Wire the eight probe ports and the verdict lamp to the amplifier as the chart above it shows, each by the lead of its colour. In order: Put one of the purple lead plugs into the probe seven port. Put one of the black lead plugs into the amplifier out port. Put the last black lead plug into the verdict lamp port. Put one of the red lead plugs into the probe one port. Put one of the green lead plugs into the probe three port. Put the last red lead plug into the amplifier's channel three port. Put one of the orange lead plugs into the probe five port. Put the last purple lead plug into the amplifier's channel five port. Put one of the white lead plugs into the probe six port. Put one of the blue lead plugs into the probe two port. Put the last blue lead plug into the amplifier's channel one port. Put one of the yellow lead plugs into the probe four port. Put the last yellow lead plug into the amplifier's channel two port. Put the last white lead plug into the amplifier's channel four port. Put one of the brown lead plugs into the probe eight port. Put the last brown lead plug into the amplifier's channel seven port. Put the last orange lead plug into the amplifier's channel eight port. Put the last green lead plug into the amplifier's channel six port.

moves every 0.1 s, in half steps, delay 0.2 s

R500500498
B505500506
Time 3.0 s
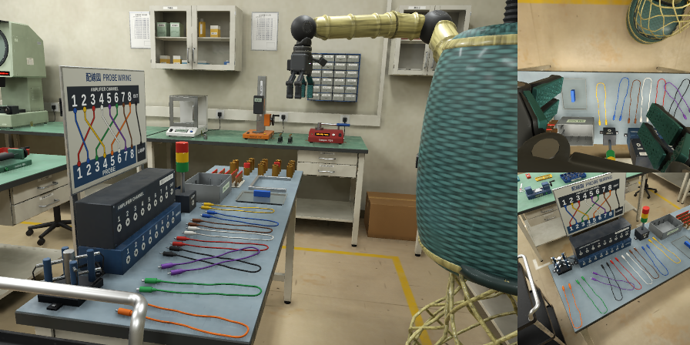C513 R537513613500600500457500410112e655449631

R500498498 B517500520
R492502500 B531501537
R484506501 B542502551
B547502556
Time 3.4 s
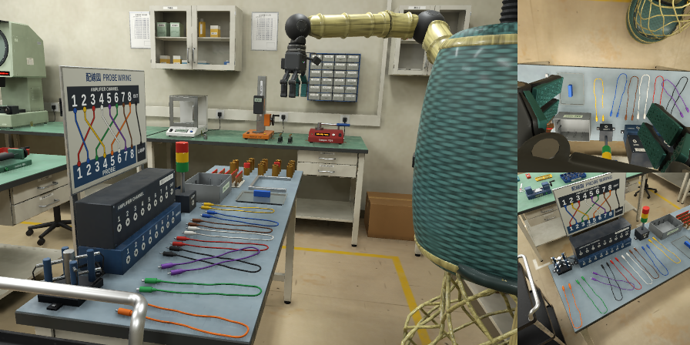C513 R528512610499600500461499408112e648450633

R497498492 B546502554
R505494492 B538502545
B525501529
R508496502
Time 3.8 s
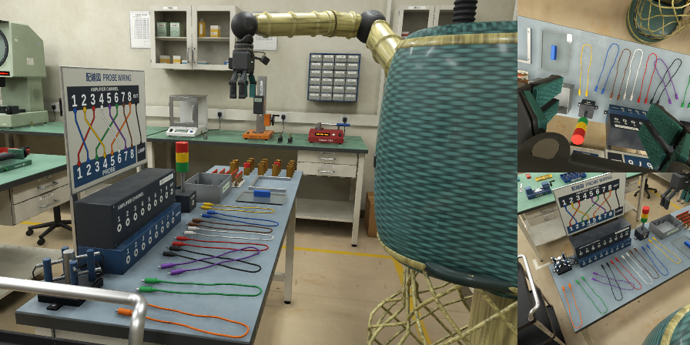C513 R483513596501600500477500403112e601449638

R514494504
hold
hold
hold
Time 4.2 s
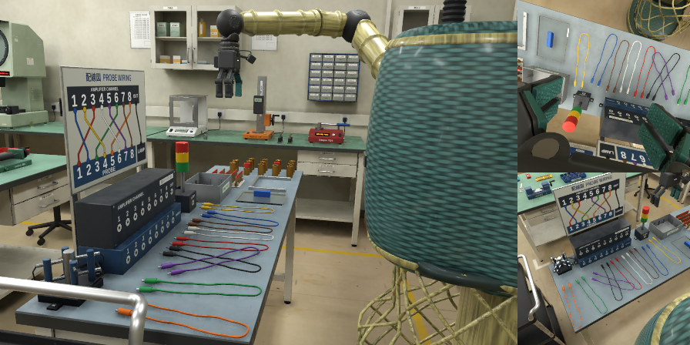C513 R477512594500600500480500402112e586449639

hold
hold
hold
hold
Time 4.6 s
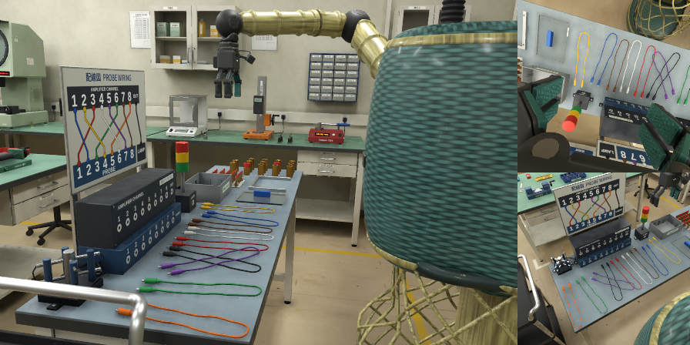C513 R476513594500600500480500402112e586449639

hold
R495516482500496500460
R489534462500492500460
R482554439500490500460
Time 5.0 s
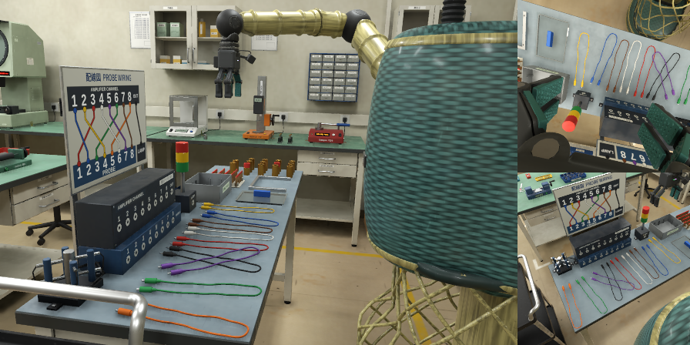C513 R476513593500600500480500402112e586449639

R476566425500486502460e446494484
R476572421500484502460e437498482
R478574421500484502500e433498478
R476574423500486502500e429498476
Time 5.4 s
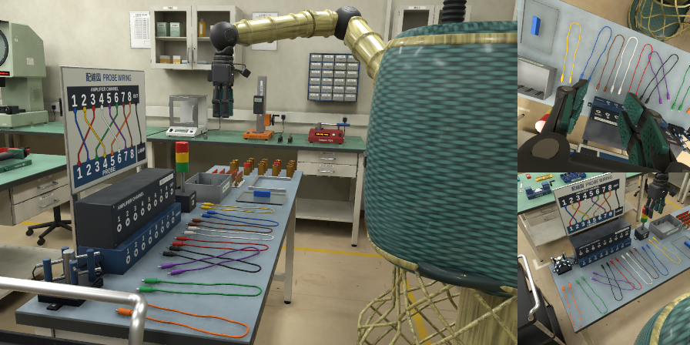C513 R471526579500600500490500401043e577447636

R476572421498486502500e427500472
R476572421498484504500e425502468
R476574419498484504500e421506466
R476572421498484502500e417510461
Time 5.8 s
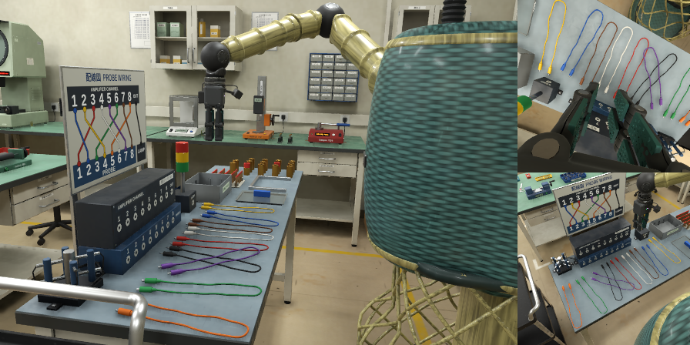C513 R466542563499600500501500400027e561446630

R476572421498484502500e417514457
R476574421498486502500e417518455
R476574421500486502500e415520451
R476572421500484504500e418524449
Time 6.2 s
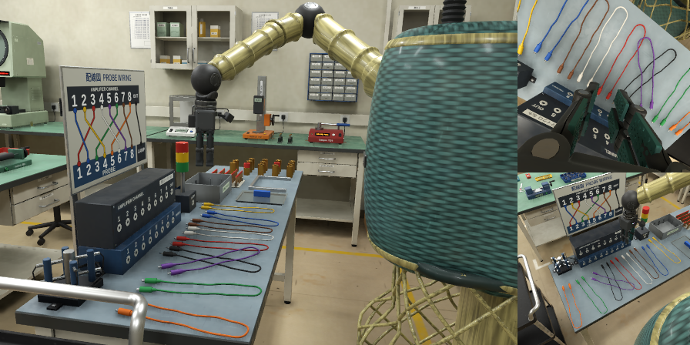C513 R461558545498600500513500401027e542448621

R475572419498484504500e420528447
R474572421498484502500e422532444
R476572423498486502500e424536442
R476574421498486504500e426540438
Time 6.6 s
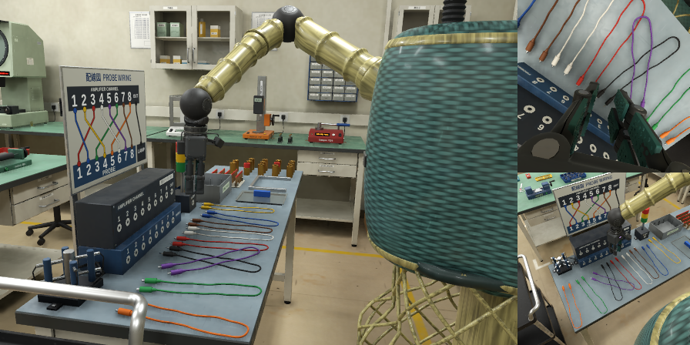C513 R455574528497600500524500403027e523453609

R476572421498484504500e430542436
R476572421498484502500e432546434
R476568425498486502500e438546436
R480558439500488502500e452540448
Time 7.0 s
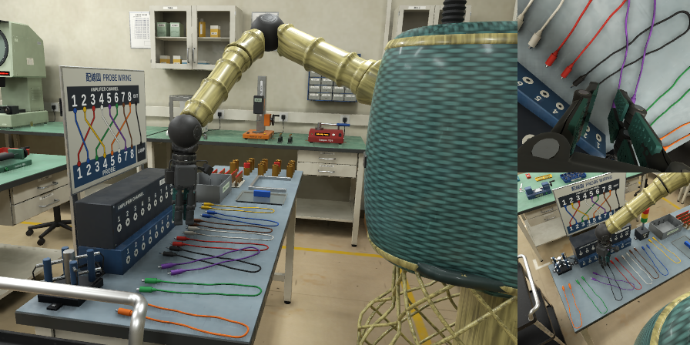C513 R450591511496600499536500407027e506462594

R487540458500492502500e469530465
R493518480
R498504494
hold
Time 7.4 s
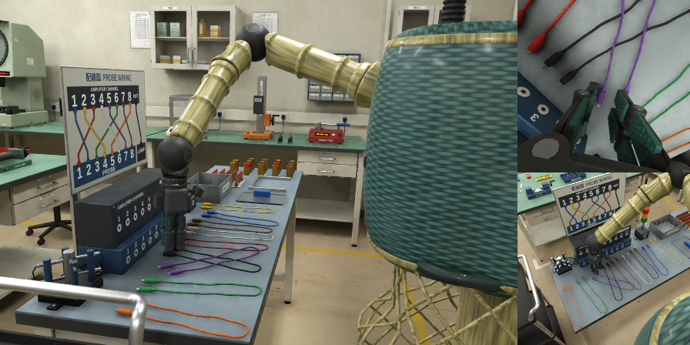C513 R446602499496600498543500410027e495471582

hold
R500520502500500502494
R502540506
R502550506e488530498
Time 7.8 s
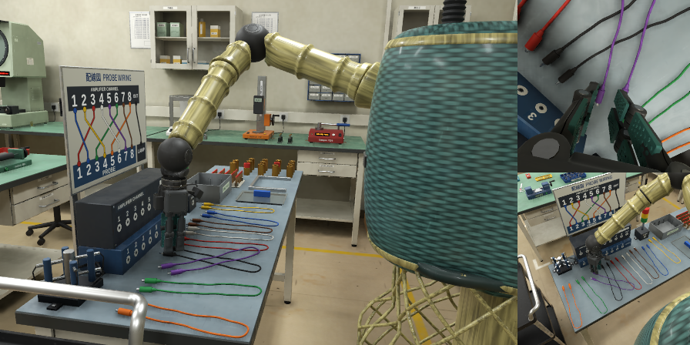C513 R446602499495600498543500410027e495471582

R500546502
R502536500
R502528498
R500514500
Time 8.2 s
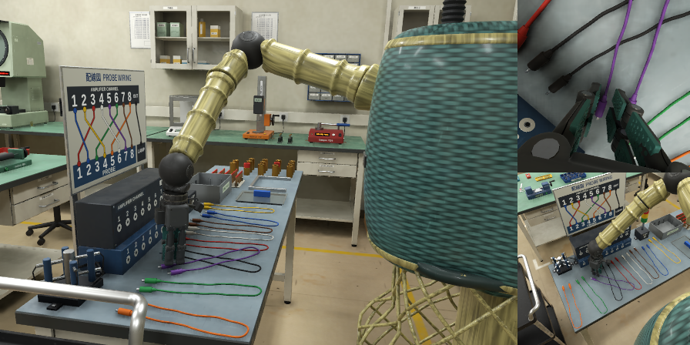C513 R446613500495600498543500410021e492476580

hold
hold
R502502500500500500480
hold
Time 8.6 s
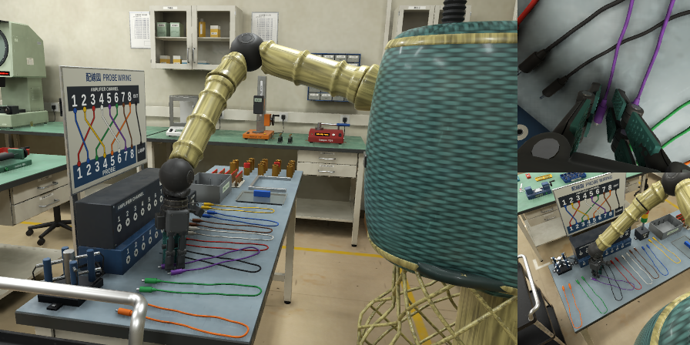C513 R446615500495600498543500409020e491478579

hold
hold
hold
hold
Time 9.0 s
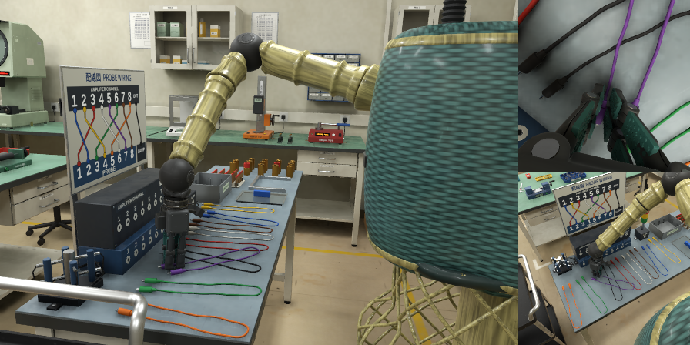C513 R446615500495600498543501410012e491478579

R500490500
R500470500e510488512
R498452506
R497442522500504500500
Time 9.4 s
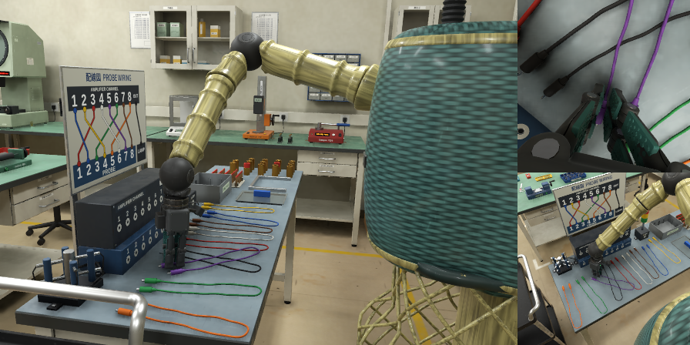C513 R446614500495600498543501410011e491478579

R497450544500514498500
R496472572500524498500e536482555
R493492590500530500500e538494561
R493498598500530500500e538496557
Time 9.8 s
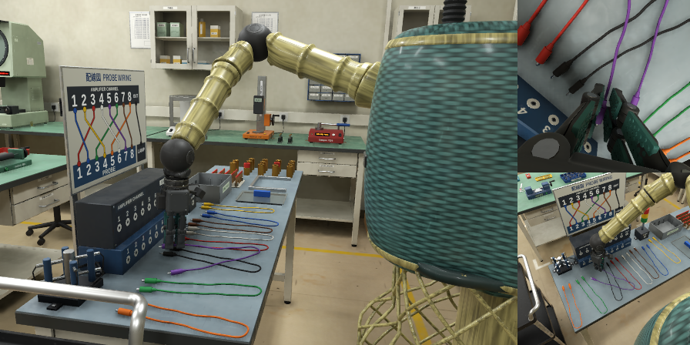C513 R445603507495600498536500407011e497471585

R493498598500530500500e540496555
R493500596500530500500e538498551
R493500594502530500500e538498549
R493500596502530498500e539500547
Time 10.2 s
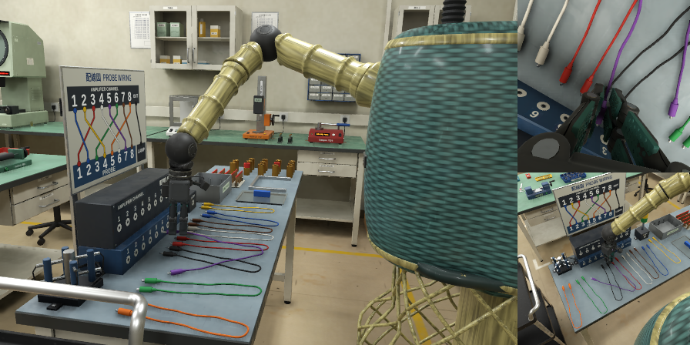C513 R444603529495600499513499401011e506470599

R493504594500530498500e537504545
R493512586502528500500e529508537
R494520564502520500500
R495528532502510500500
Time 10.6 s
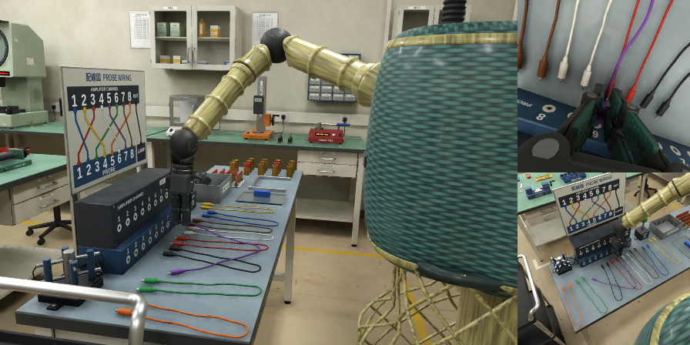C513 R443603550495600500490499401011e514470610

R494524508
R496516500
hold
R500502500
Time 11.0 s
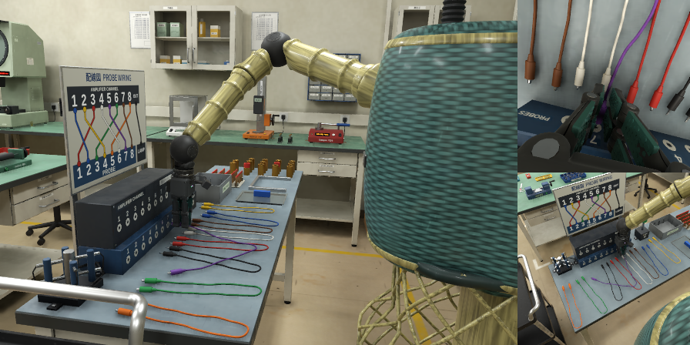C513 R441609557496600501483500401011e515473612

hold
hold
hold
hold
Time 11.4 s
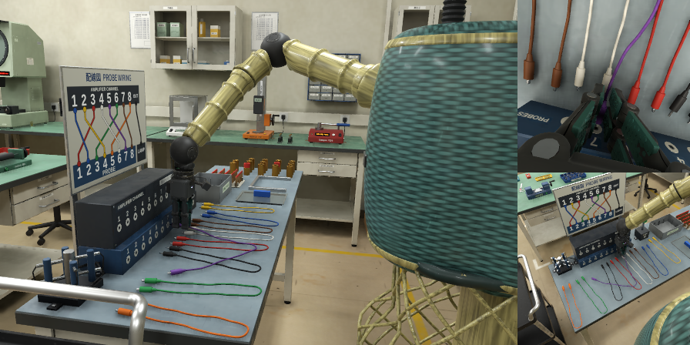C513 R441609557495600501483500401011e515474612

R496500500
R490500500
R484500501
R484500501
R484500501
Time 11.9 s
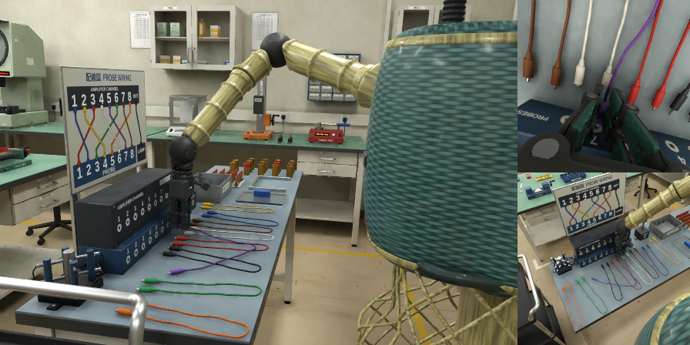C513 R440609557495600501483500401011e514474612

R482500501
R482500501e500510504
Re502508506
R494500500
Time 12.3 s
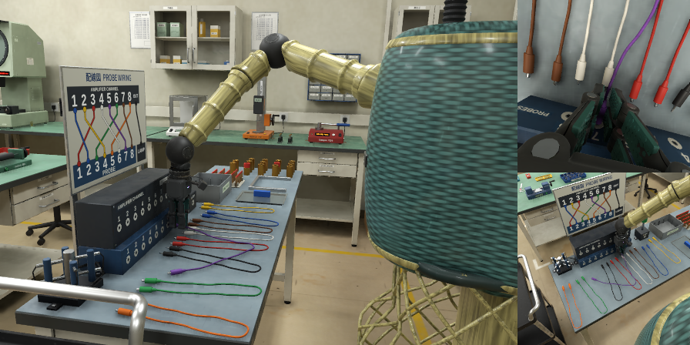C513 R438609557496600501483501401011e513475611

R500500500
R502500498
R504500498
hold
